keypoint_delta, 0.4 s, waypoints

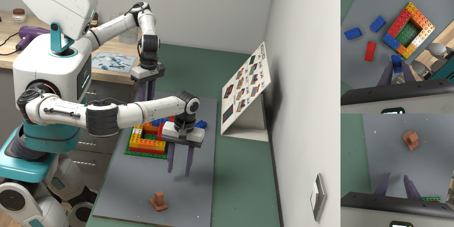R 115 964 1298, 0 100 0, -97 0 25, 48. L -15 916 1639, 0 100 0, -73 0 -68, 30. Base. Camera 1024, 4 50 87, 100 -9 0

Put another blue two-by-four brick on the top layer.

R500500500 L498494481518500499484500501 B500500500
